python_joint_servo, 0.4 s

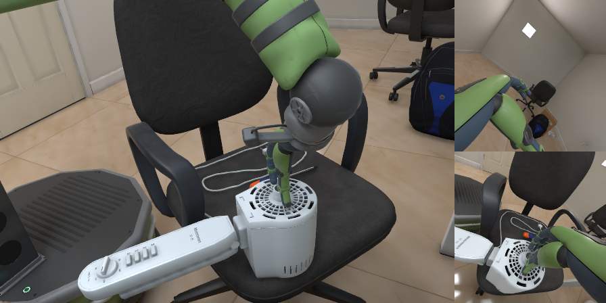R joints 104 72 10 52 19 66 -153, 18 -794 598, 0 0 -100, 79 62 0, 47, tips 17 39 146, 23 101 144, 6 101 143. L joints -20 51 1 139 -4 -83 56, 532 -87 1014, 38 -88 -27, -92 -36 -12, 118, tips 15 27 141, 23 -110 144, 6 -110 144. Torso joints 523. Camera -432 -980 987, 72 47 -52, 50 -86 -10
right.servo_j([1.809, 1.262, 0.173, 0.915, 0.336, 1.156, -2.664])
right.gripper.move(0.047)
right.move_thumb(0.017, 0.039, 0.146)
right.move_index(0.023, 0.101, 0.144)
right.move_middle(0.006, 0.101, 0.143)
left.servo_j([-0.355, 0.892, 0.011, 2.428, -0.075, -1.440, 0.969])
left.gripper.move(0.118)
left.move_thumb(0.015, 0.027, 0.141)
left.move_index(0.023, -0.110, 0.144)
left.move_middle(0.006, -0.110, 0.144)
torso.move(0.523)

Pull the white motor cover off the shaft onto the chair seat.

right.servo_j([1.810, 1.273, 0.172, 0.906, 0.334, 1.155, -2.667])
right.gripper.move(0.035)
right.move_thumb(0.019, 0.051, 0.144)
right.move_index(0.023, 0.094, 0.144)
right.move_middle(0.006, 0.092, 0.143)
